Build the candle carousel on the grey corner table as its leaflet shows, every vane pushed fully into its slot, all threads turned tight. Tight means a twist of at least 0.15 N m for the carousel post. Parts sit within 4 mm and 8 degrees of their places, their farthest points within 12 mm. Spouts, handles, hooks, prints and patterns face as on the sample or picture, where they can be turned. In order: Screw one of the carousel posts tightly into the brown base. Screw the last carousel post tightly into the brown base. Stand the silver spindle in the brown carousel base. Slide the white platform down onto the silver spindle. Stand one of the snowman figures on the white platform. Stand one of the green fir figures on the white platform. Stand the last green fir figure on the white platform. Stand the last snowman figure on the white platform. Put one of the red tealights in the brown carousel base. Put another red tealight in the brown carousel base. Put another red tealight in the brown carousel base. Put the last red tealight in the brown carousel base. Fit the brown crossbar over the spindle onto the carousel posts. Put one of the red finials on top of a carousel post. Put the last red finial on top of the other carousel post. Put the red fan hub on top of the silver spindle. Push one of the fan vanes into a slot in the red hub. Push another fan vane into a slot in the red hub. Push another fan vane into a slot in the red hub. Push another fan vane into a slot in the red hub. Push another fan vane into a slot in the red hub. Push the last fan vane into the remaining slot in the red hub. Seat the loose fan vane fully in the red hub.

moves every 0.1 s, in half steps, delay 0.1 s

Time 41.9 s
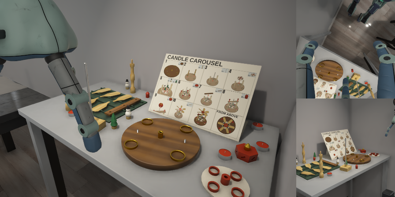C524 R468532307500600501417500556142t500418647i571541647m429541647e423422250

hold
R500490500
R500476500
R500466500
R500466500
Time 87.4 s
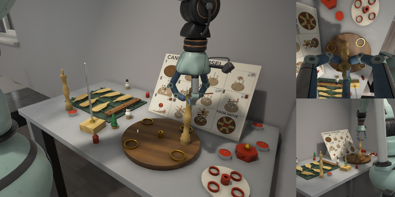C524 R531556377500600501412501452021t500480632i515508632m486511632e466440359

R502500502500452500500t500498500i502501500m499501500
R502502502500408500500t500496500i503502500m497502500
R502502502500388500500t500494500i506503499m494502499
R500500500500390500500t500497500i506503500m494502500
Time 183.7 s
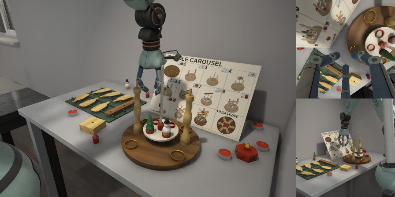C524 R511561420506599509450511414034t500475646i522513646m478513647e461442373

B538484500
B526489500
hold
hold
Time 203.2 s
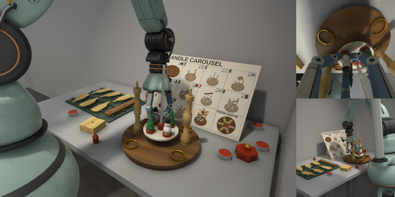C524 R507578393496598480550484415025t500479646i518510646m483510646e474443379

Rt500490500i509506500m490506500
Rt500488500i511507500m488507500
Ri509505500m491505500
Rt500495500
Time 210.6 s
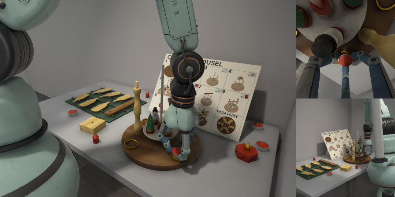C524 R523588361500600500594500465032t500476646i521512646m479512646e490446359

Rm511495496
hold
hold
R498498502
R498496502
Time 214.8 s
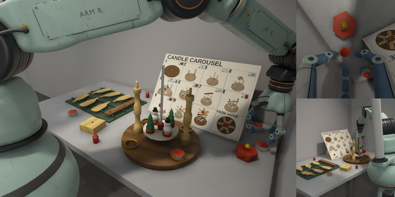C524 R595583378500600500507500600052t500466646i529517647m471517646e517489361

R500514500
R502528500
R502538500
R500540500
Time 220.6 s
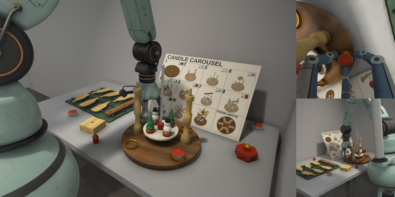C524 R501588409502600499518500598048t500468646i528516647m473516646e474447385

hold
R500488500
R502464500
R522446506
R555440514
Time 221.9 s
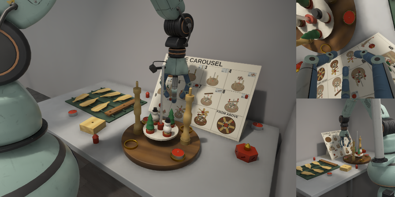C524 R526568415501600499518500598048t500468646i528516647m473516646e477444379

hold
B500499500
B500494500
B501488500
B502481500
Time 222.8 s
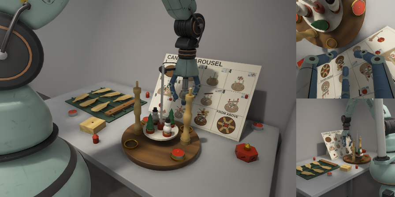C524 R537568409502600499518500598048t500468646i528516647m473516646e489444372

B503465500
B503467500
B503468500
B503471500
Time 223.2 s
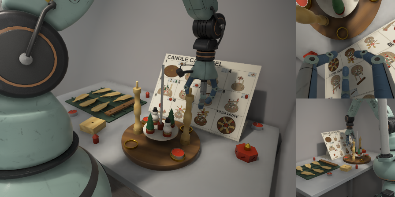C524 R551568402501600499518500598048t500468646i528516647m473516646e502444365

B502476499
B501481499
B501486500
B501493501
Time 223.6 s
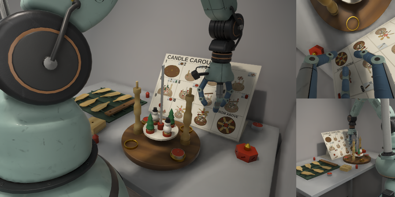C524 R560568397501600499518500598048t500468646i528516647m473516646e510444360

hold
hold
hold
hold
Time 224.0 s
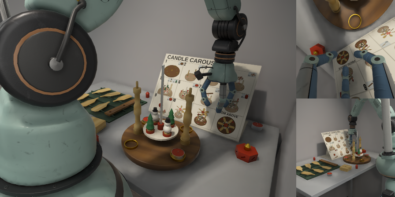C524 R560568397502600499518500598048t500468646i528516647m473516646e511444360

hold
hold
hold
R513504489500484502500t500504501i496497500m504498501
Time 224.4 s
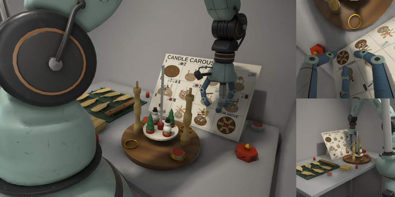C524 R560568396502600499518500598048t500468646i528516647m473516646e511444360

R528508478502466502500
R543514465504446504500t500502500i499499500m501500500
R554518456506430504500t500507498i491495497m508495497
R562520451506420504500t500501500i499500500m501499500
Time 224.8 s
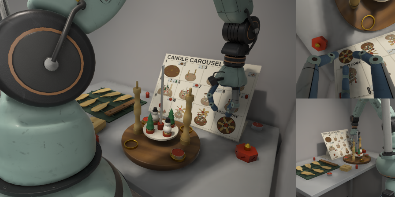C524 R569571390498600502480498598039t500473646i524514646m476514646e517447358

R562520449506420504500
R560520448508420503500
R562520453508422503500t500499500
R560522481506440500500
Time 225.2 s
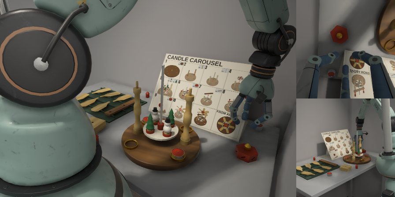C524 R582575379494600505429492570038t500473647i523514647m477513647e527454353

R555526510504462500500
R551528542502482500500
R551526562
R551522572
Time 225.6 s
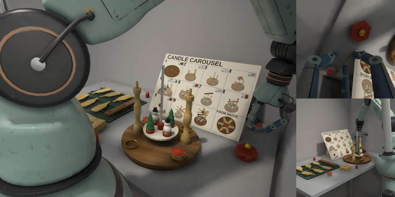C524 R594580386492600506417490556038t500473647i524514647m477513647e535467356

R548516574
R546512574
R545506572502500498500
R537504561
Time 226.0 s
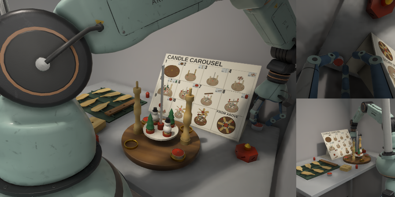C524 R604583402492600505417490556038t500473647i524514647m477513647e540483363

R527502546
R514500527
hold
hold
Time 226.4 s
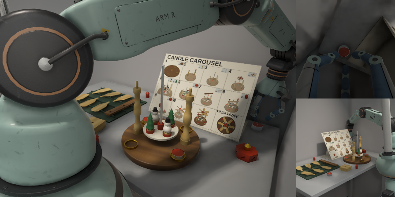C524 R608583409492600506417490556038t500473647i524514647m477513647e542492365

hold
R500514500t500494500i505503500m495503500
R502530500t500493500i506503500m494504500
R502540498
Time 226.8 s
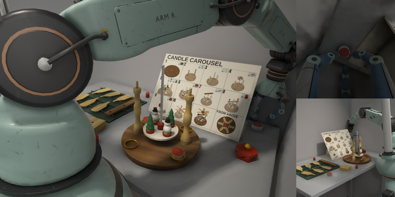C524 R608586409492600506417490556046t500468647i527516647m474515647e542494365

R502540498
R500532500
R500522500
R500512500
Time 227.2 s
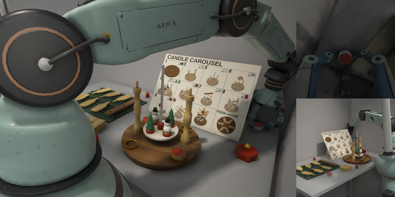C524 R608593408492600506417490556052t500466647i529517647m471517647e543499366

hold
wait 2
Rt500512500i489494500m510494500
R500498500
Rt500502499i497498499m503498499
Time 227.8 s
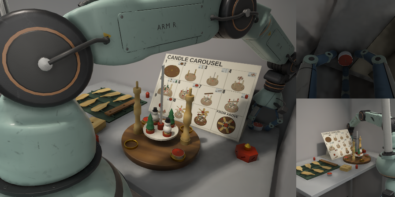C524 R608594408492600506417490556042t500472647i525514647m475515647e543499366

Rt500505498i493496497m508495497
Rt500508497i489494495m511494495
R500496500t500510497i488494495m512493495
R500478500i489494496
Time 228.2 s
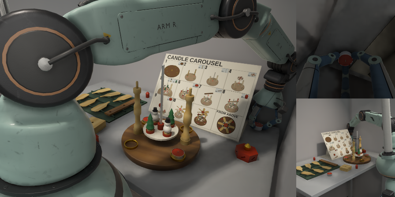C524 R608593408492600506417490556033t500476646i521512646m479512646e543498366

R496458496
R486450473
R474456450m511494496
R461470435
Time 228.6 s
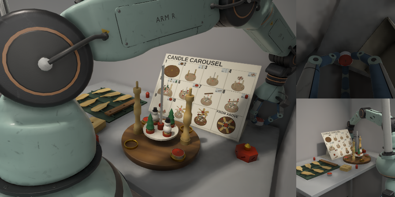C524 R606585404493600506417490556032t500476646i521512646m479512646e541484363

R453484430
R451488428
R453486430
R453480432
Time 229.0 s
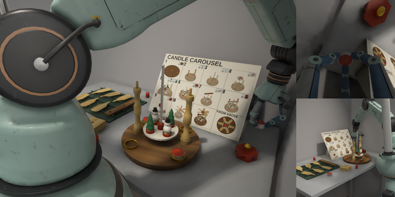C524 R596581389493600507417490556032t500476646i521512646m479512646e536467356

R449476438
R437476457498508502500
R423478480498518502500
R407476509498526500500
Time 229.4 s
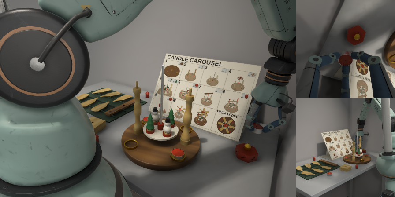C524 R584576378493600507420490559032t500476646i521512646m479512646e527454352

R399476532498534500500
R398470544500538500500
R400464548500538502500
R402460549500538502500
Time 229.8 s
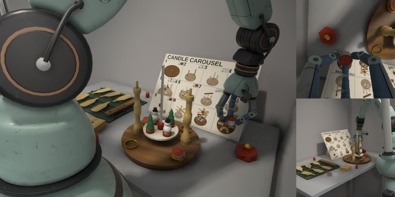C524 R562571385496600508438491578032t500476646i521512646m479512646e512442354

R404466549500538502500
R408494543500538502500
R415526536502538502500m512495495
R444564518502536502500
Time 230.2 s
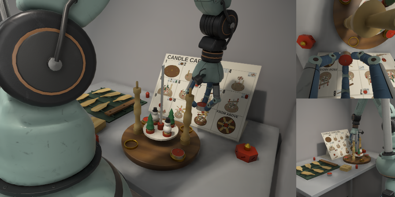C524 R541567395498600509463491592032t500476646i521512646m479512646e501437357

R476588502502534502500
R494580496502524502500
R498556496
R500528498500504500500
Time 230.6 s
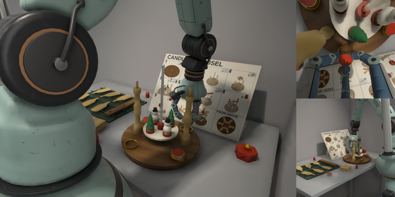C524 R536583396498599510483490598032t500476646i521512646m479512646e508445364

hold
R500500500
hold
hold
R500506500496498498500
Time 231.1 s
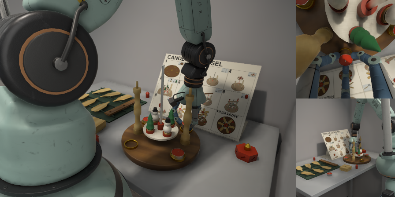C524 R536585396499600510484490598032t500476646i521512646m479512646e508446365

R500512502492498497500
R500516502
R500514500
R500508500
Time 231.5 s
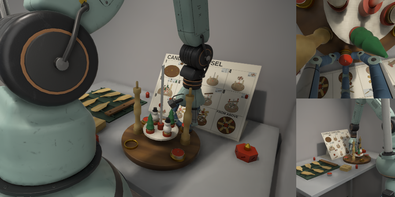C524 R536588396500600506483494598032t500476646i521512646m479512646e509448367

hold
hold
Rt500506498i491496497m508495497
Rt500502499i497499499m503498499
Rt500499500i501500500m499501500
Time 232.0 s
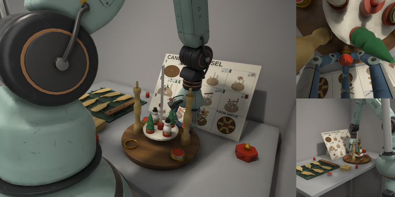C524 R536588396500600506483494598033t500476646i521512646m479512646e509448367

Rt500497500i503501500m497502500
Rt500495500i504502500m496503500
Rt500493500i506504500m494503500
Rt500495500i504503500m496502500
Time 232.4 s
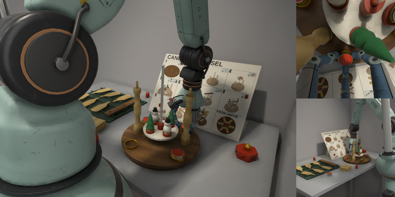C524 R536588396500600506483494598043t500470646i525514646m475515647e509448367

hold
hold
hold
R500496500
R500480500
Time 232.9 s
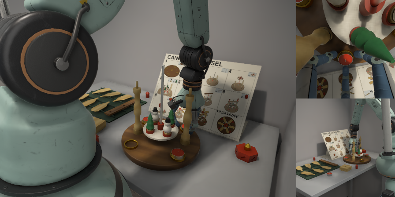C524 R536588396500600506483494598048t500468646i528516647m473516647e509448367

R500462504
R500454532t500500501
R499456564
R487474585
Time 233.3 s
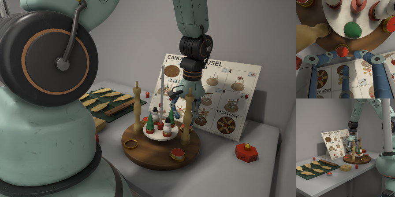C524 R536579403500600506483494598048t500468647i528516647m473516647e504444366

R467490590
R435494565
R407490535
R396492518
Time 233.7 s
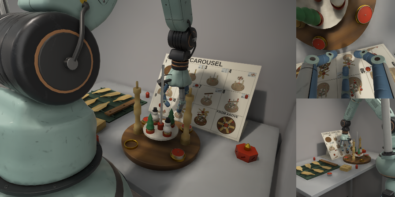C524 R523577417500600506483494598048t500468647i528516647m473516647e497444371

R394496520
R397504530
R402508543
R410512549
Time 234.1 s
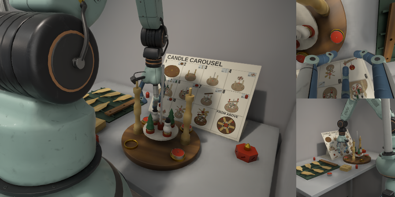C524 R501577423500600506483494598048t500468647i528516647m473516647e486442375

R420512550
R441512542
R462508529
R481504517
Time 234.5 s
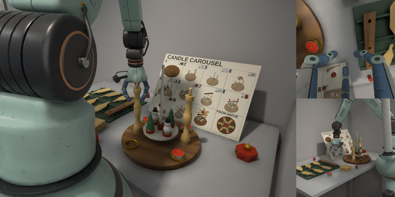C524 R487580432500600506483494598048t500468647i528516647m473516647e480446381

hold
hold
hold
B497502500
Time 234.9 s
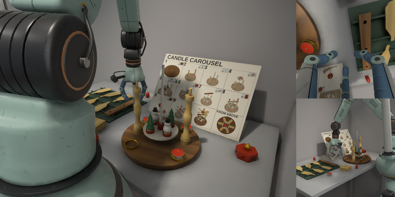C524 R487580433500600506483494598048t500468647i528516647m473516647e480446381

B490507500
B479513500
B468520501
B458526501
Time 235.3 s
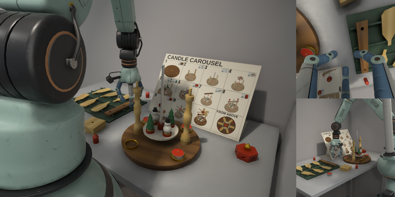C524 R478580429499600506483494598048t500468647i528516647m473516647e471446377

B452529501
B449531500
B447534500
B448533501
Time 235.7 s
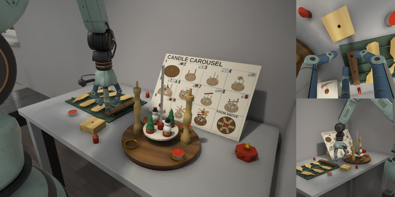C524 R454580418499600506483494598048t500468647i528516647m473516647e448446366

B451530501
B457527501
B466521500
B475515500
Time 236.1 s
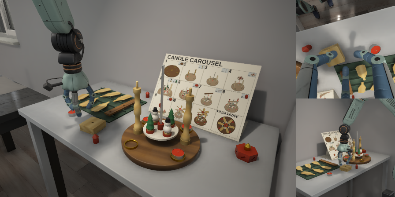C524 R433579409500600506482494598048t500468647i528516647m473516647e427446357

B485509500
hold
hold
hold
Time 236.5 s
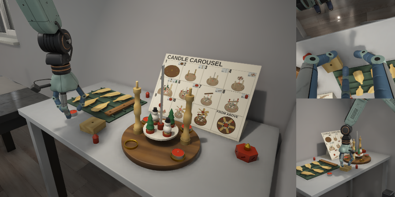C524 R429580407500600506482494598048t500468647i528516647m473516647e423446355

hold
hold
hold
hold
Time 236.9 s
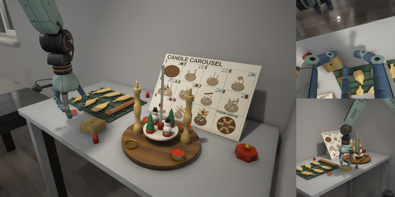C524 R429580407500600506482494598048t500468647i528516647m473516647e423446355

R492502519498516500500t500498500i502501500m498501500
R483502543498534502500
R471502566496552502500
R465500586494566502500
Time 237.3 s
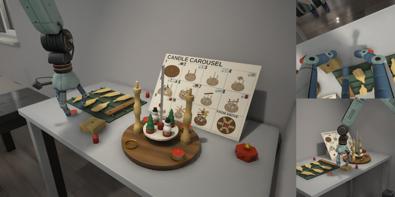C524 R426580415500600504506496600052t500466647i529517647m471517647e421450359

R463498593494574502500
R465498586496572502500
R476512554498552502500
R490528521500528500500
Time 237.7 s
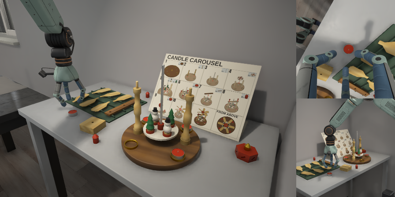C524 R419580432500600500552500586052t500466647i530517647m471517647e417460368

R498524506
hold
hold
hold
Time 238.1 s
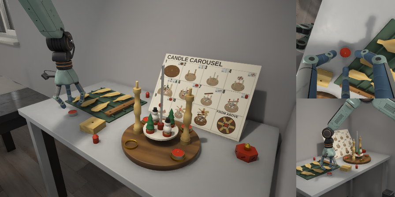C524 R419583433500600500556500583052t500466647i530517647m471517647e417462370

R502514500
R502528500500500502500
R500538500
R500540500
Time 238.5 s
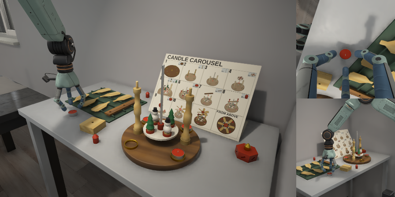C524 R419588433499600500556500583052t500466647i530517647m471517647e417465372

R500534500
R500522500
R500512500
hold
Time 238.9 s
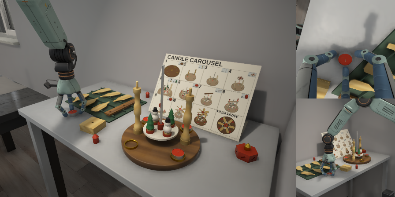C524 R419594433499600500556500583052t500466647i530517647m471517647e417468374

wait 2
Rt500512500i490494500m510494500
hold
Rt500503499i498499499m502499499
Rt500506498i493496498m507496498
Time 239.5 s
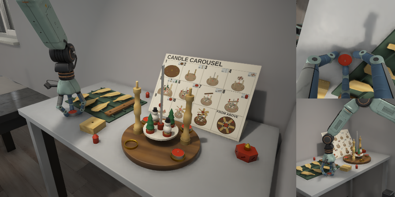C524 R419594433499600500556500583035t500475647i523513647m478513647e417468374

Rt500509497i490494496m511494496
Rt500510497i488493496m512493496
R502488498
R506466496
